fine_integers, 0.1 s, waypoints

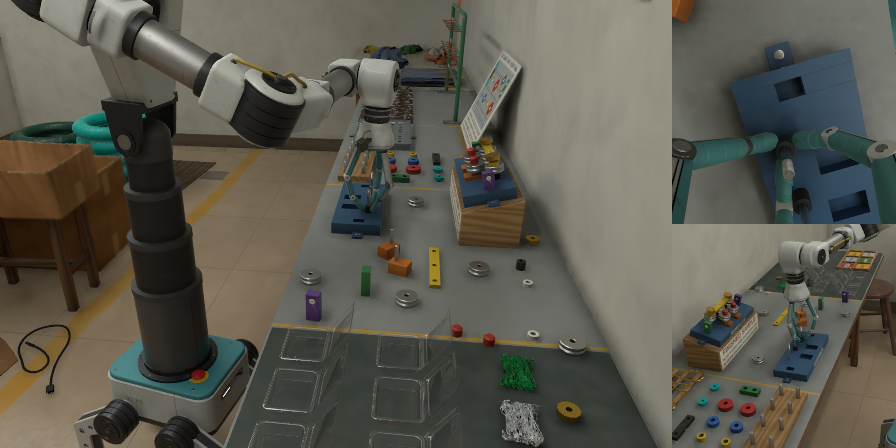R 444 190 42, -5 0 -100, -82 57 4, 14, tips 0 -13 199, 12 8 199, -11 7 199. Base. Camera 740 -943 544, -29 86 -42, 95 32 0
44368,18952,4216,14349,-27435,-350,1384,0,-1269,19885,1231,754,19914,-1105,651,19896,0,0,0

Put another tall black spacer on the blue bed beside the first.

44414,17904,9263,14394,-27515,-307,2224,0,-1781,19891,1700,982,19938,-1566,942,19916,-1,-2,0
